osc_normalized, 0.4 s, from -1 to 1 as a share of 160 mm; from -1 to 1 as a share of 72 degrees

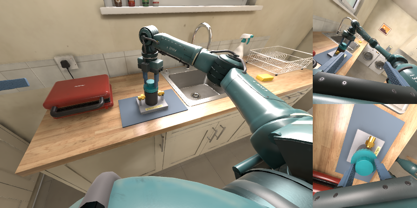R 576 -188 158, 0 0 -100, -83 -56 0, 53. L 399 183 336, 11 -99 -7, -92 -13 37, 110. Camera 107 -31 462, 69 -27 -67, -37 -93 0

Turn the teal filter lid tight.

[0.000, 0.000, 0.000, -0.001, 0.001, 0.666, 0.04, 0.000, 0.000, 0.000, 0.000, 0.000, 0.000, -1.00]
